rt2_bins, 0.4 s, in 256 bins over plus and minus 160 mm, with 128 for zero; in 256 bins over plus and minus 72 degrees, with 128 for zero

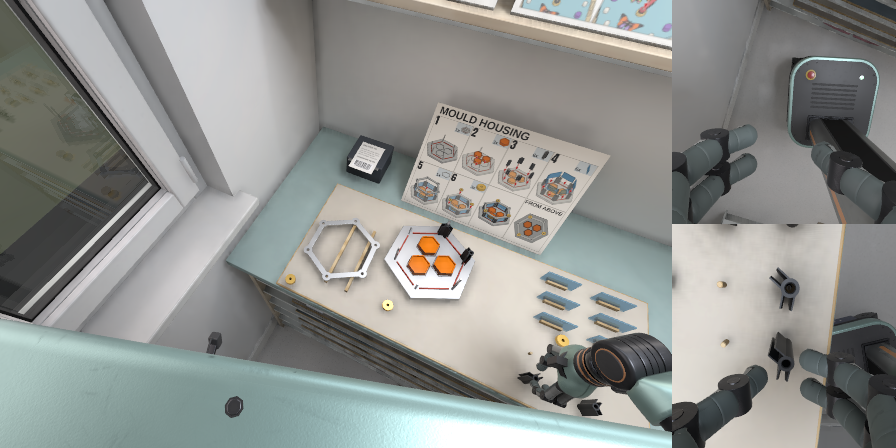R 255 -408 85, 1 0 -100, -98 20 -1, 22, tips 0 -20 146, 12 19 147, -12 19 147. L 130 240 107, 0 0 -100, 0 -100 0, 38, tips 0 28 146, 12 -27 147, -12 -27 147. Base. Camera 117 9 826, 51 8 -86, 15 -99 0

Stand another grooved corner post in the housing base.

0 129 127 105 128 129 129 206 128 127 128 128 128 128 128 128 128 128 128 128 128 128 128 177 128 128 128 128 128 128 128 128 128 128 128 128
